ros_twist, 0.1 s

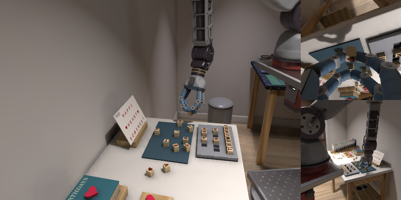R 633 43 78, 30 40 -87, -81 59 0, 13, tips 18 -14 146, 18 15 146, -18 5 143, -18 -7 144. Base. Camera 800 862 491, 0 -92 -40, -100 3 -6

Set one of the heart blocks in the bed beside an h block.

twist: {linear: {x: -0.051, y: 0.037, z: 0.017}, angular: {x: 0.00, y: -0.06, z: 1.50}}
gripper: {position: 0.000}
thumb: {thumb_x: 0.000, thumb_y: 0.000, thumb_z: 0.000}
index: {index_x: 0.000, index_y: 0.000, index_z: 0.000}
middle: {middle_x: 0.000, middle_y: 0.000, middle_z: 0.000}
ring: {ring_x: 0.000, ring_y: 0.000, ring_z: 0.000}
cmd_vel: {linear: {x: 0.000, y: 0.000}, angular: {z: 0.00}}
